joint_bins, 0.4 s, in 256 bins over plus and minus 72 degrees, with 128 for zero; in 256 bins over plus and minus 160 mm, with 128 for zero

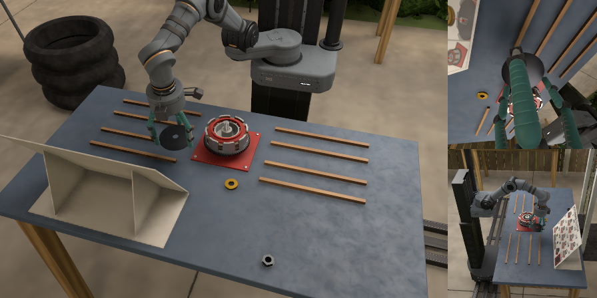R joints 61 -47 39 74 -28 88 -18, 520 -244 93, -13 0 -99, -37 -93 5, 102. Torso joints 724. Base. Camera 1309 147 893, -68 -21 -70, -27 96 -2

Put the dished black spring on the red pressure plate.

140 98 103 154 135 118 149 181 128 128 128 128
